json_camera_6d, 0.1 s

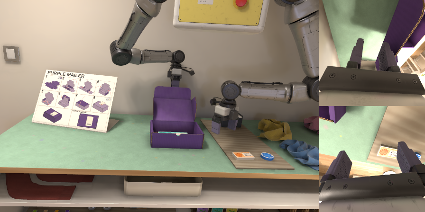R 283 98 944, -6 96 28, 84 -10 53, 94. L 89 -106 1237, -6 100 4, 8 5 -100, 34. Base. Camera 466, 7 -95 -29
{"right": {"position": [0.283, 0.098, 0.944], "rotation": [-0.539, -0.272, 0.797, 0.840, -0.104, 0.532], "gripper": 0.094}, "left": {"position": [0.089, -0.106, 1.237], "rotation": [0.995, 0.058, 0.085, 0.082, 0.047, -0.996], "gripper": 0.034}, "base": [0.000, 0.000, 0.000]}

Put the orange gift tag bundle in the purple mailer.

{"right": {"position": [0.333, 0.111, 0.920], "rotation": [-0.312, -0.287, 0.906, 0.948, -0.031, 0.316], "gripper": 0.094}, "left": {"position": [0.090, -0.106, 1.237], "rotation": [0.995, 0.059, 0.085, 0.082, 0.047, -0.996], "gripper": 0.034}, "base": [0.000, 0.000, 0.000]}
